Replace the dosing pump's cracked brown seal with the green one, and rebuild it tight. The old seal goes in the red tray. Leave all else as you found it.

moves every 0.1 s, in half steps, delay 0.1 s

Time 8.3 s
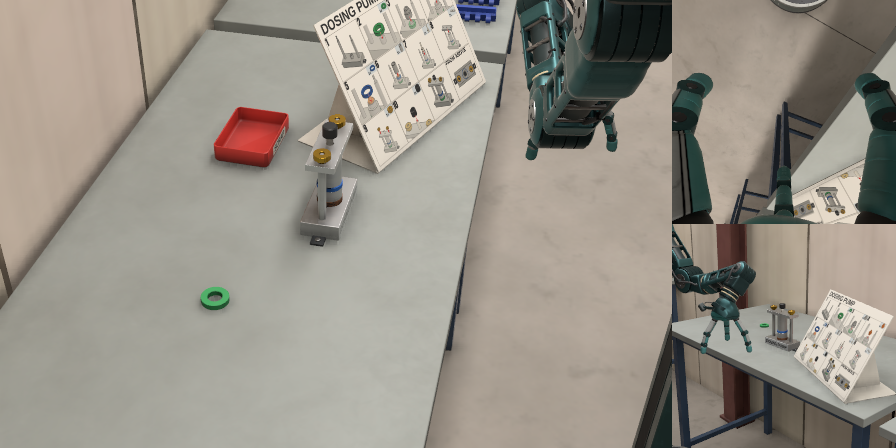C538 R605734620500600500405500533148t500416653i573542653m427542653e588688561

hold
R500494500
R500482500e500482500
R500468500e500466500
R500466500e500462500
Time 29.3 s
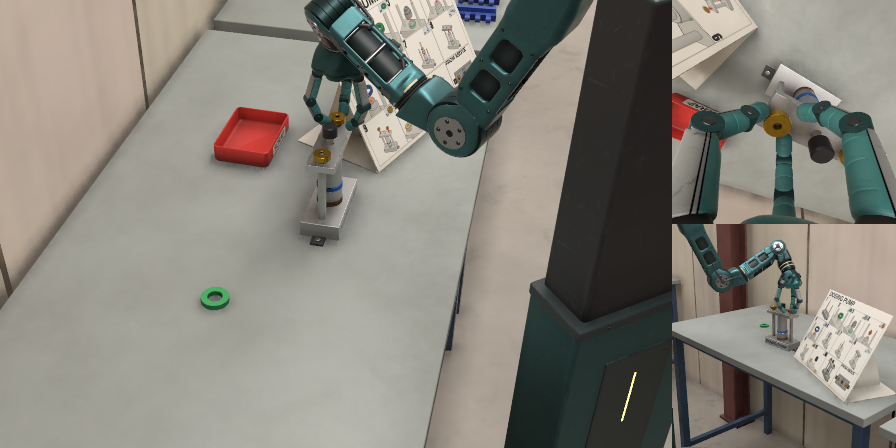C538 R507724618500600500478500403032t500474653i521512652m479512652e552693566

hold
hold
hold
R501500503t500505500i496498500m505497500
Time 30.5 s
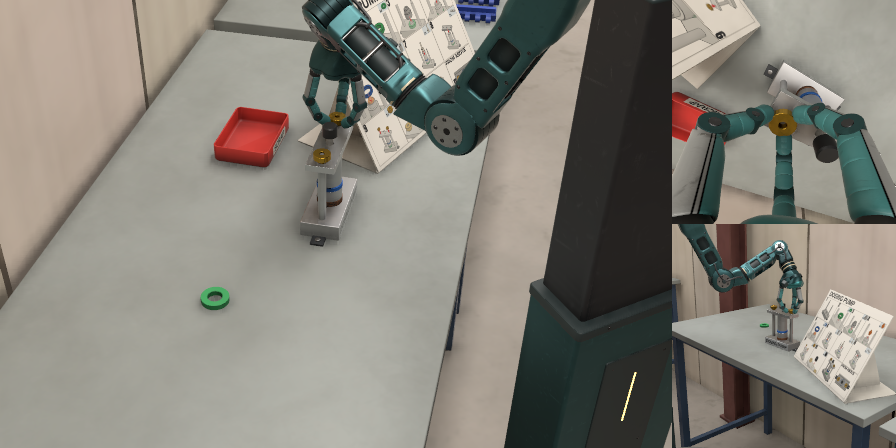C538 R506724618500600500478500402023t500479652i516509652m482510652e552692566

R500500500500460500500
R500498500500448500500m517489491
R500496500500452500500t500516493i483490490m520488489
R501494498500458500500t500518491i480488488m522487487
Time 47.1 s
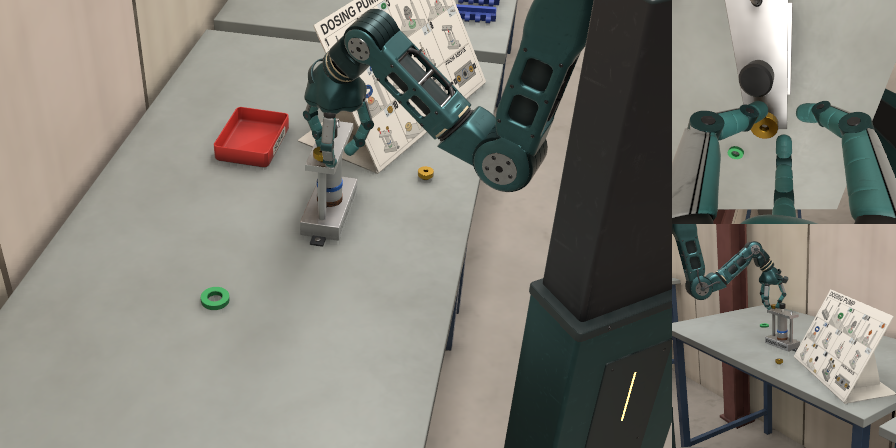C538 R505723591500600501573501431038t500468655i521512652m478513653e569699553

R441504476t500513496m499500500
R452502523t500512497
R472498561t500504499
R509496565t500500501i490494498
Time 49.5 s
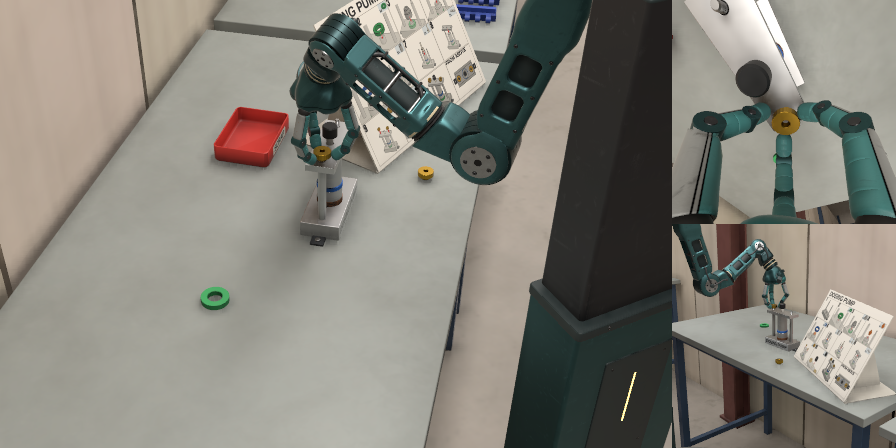C538 R499724592500600500534500406033t500475653i521512653m479512653e560697554

Rt500504500i497498500m503498500
Rt500506500i495497500m505497500
R500500500t500506500
Ri499499500m505497500
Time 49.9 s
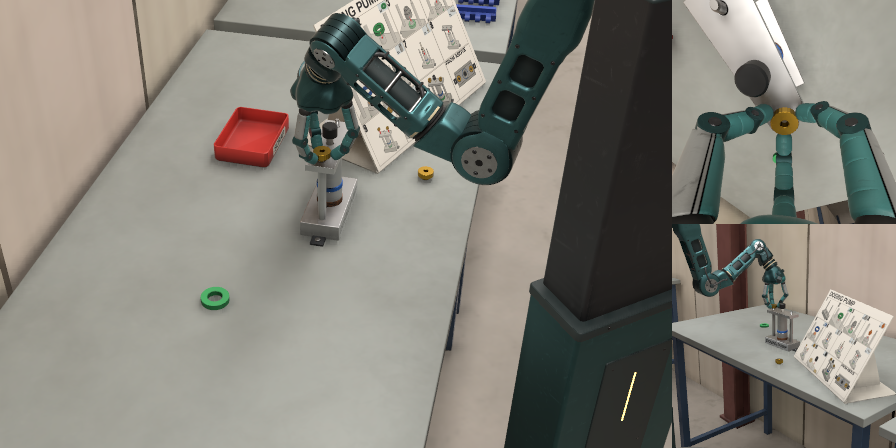C538 R499724592500600500534500406027t500479653i519511653m481511653e560697554

Rt500507496i490494495m509495495
Rt500514493i482490490m518490490
R500502500500496500500t500515492i481489489m518490489
R500500500500472500500i483490490
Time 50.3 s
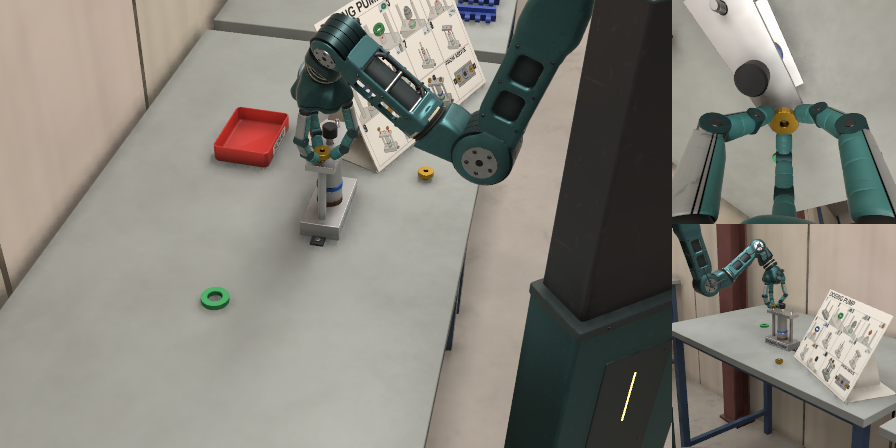C538 R500724592500600500535500406024t500480652i518510652m483510653e560697554

R500498500500450500500
R500498500500450500500i482489490m518490490
R502496501500458500500t500516492i479488488m520488488
R502494501500462500500t500518491i477487486m522487486
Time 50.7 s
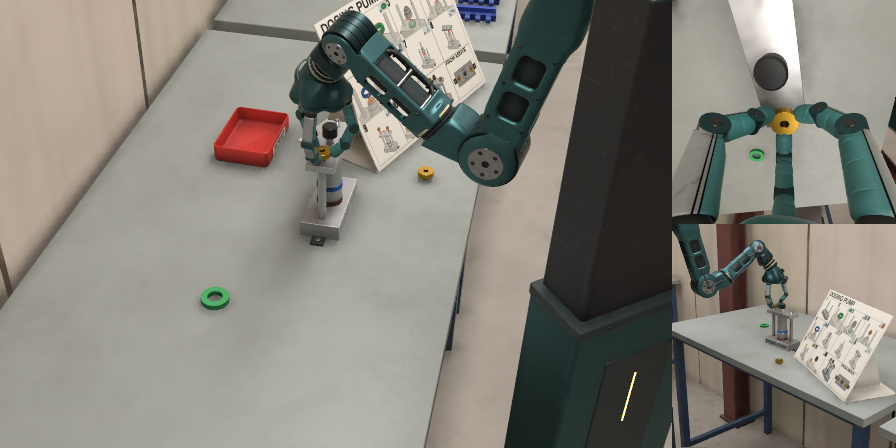C538 R500724592500600500563500422023t500480652i518510652m483510652e563698554

R500492500500466500500t500517492i479488488m520488488
R500486500499480502500t500513494i483490491m517490491
R501480498
R504480488500504500500
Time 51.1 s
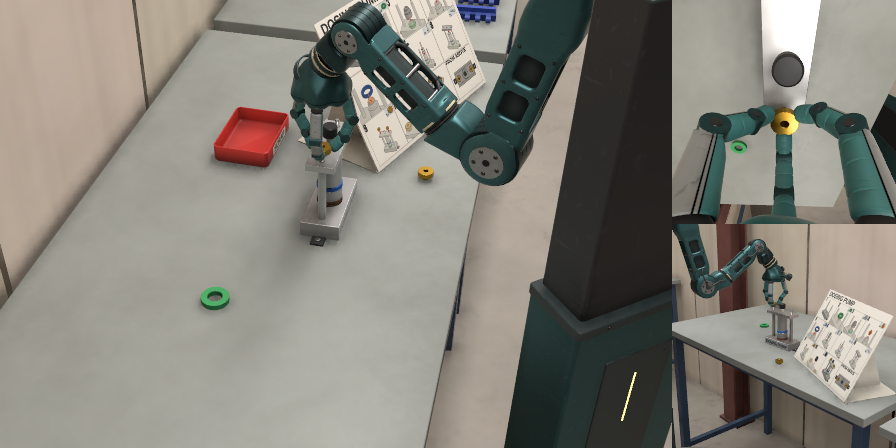C538 R500721592500600500577500436023t500480652i518510652m483510652e564698555

R507484473500508500500t500515493i482489490m518490489
R513508453500514500500t500516492i480488488m520488488
R517534437500520500500t500518491i477487486m522487486
R521556427500522500500t500519490i476486485m523487485
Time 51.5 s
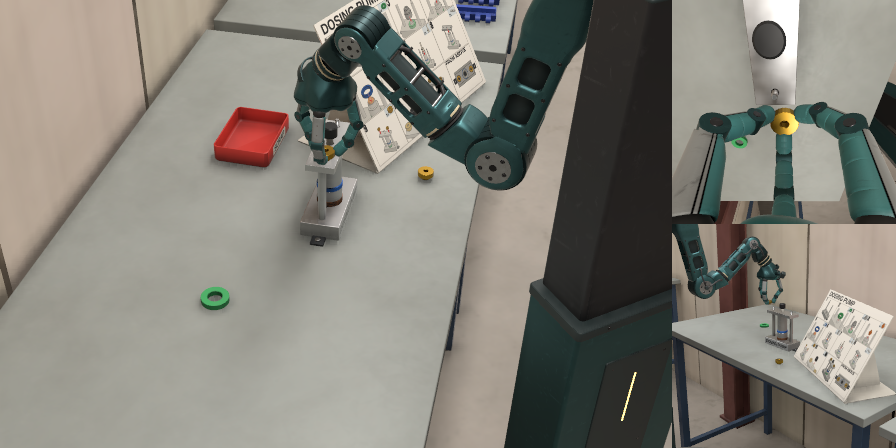C538 R502721584500600500571500430023t500480652i518510652m483510652e566698553

R522568423500522500500
R521576424498522499500
R519580430498520499500
R514588449500516500500
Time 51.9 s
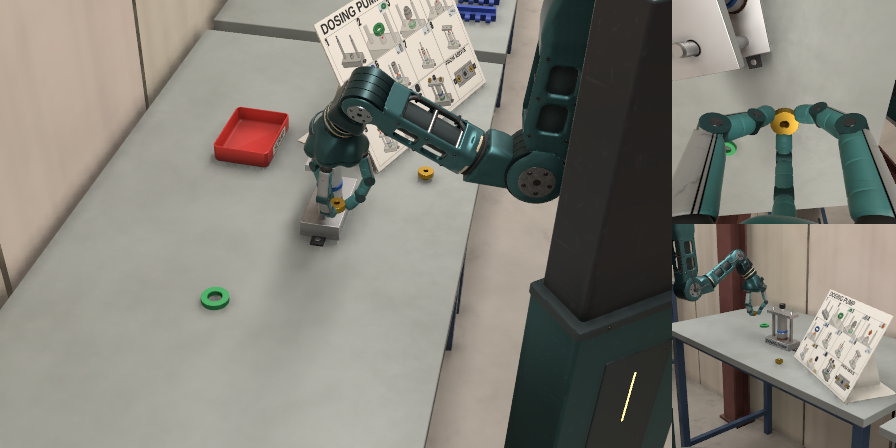C538 R506736568500600500559500419023t500481652i518510652m483510652e578700547

R510592468500510500500
R506582485
R502568494499502502500
R500552500
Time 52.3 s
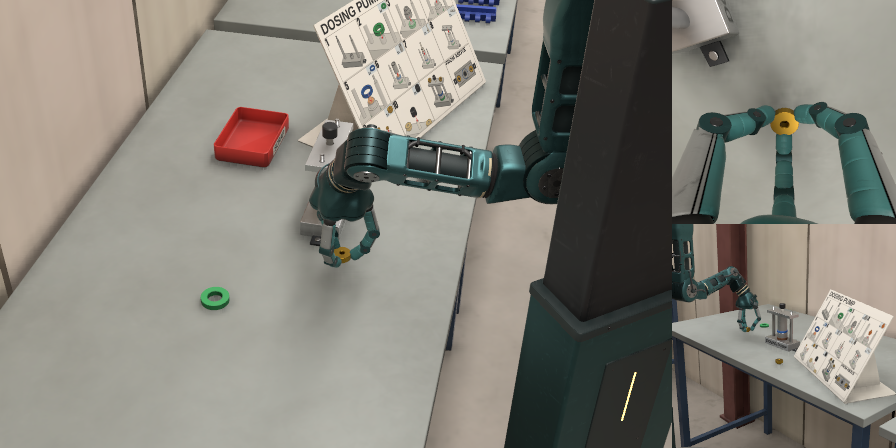C538 R508755561500600501554500416023t500481652i518510652m483510652e583700547

R500536500
R500520500
R500510500
R500504500
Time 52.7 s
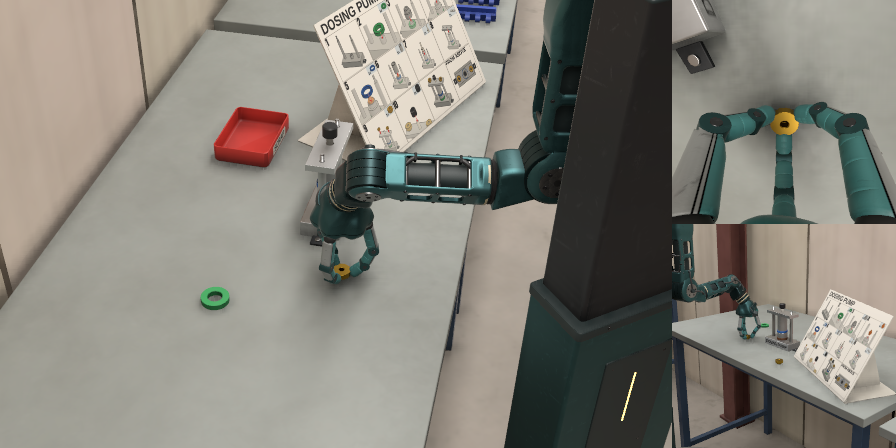C538 R508762561500600500553500415023t500481652i518510652m483510652e583700547

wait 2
R500502500t500510496i488492494m512493494
Rt500499500i499500500m501500500
Ri501500500m499500500
Rt500499500i501501500m499501500
Rt500499500i501501500m499501500
Rt500498500i502501500m498501500
Rt500496500i503502500m497502500
